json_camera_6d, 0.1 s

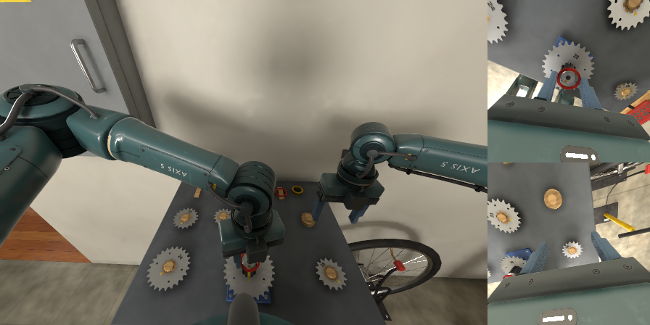R 227 135 424, -1 82 57, 100 5 -5, 82. L 14 206 365, 0 82 58, 97 -13 19, 43. Base. Head 0 35. Camera 480, 0 -81 -58
{"right": {"position": [0.227, 0.135, 0.424], "rotation": [0.071, -0.573, 0.817, 0.997, 0.046, -0.054], "gripper": 0.082}, "left": {"position": [0.014, 0.206, 0.365], "rotation": [-0.229, -0.562, 0.794, 0.973, -0.135, 0.185], "gripper": 0.043}, "base": [0.000, 0.000, 0.000], "head": [0.000, 0.619]}

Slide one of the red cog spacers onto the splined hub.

{"right": {"position": [0.197, 0.115, 0.453], "rotation": [0.106, -0.577, 0.810, 0.994, 0.067, -0.083], "gripper": 0.057}, "left": {"position": [0.013, 0.213, 0.369], "rotation": [-0.229, -0.562, 0.795, 0.973, -0.135, 0.185], "gripper": 0.029}, "base": [0.000, 0.000, 0.000], "head": [-0.001, 0.619]}
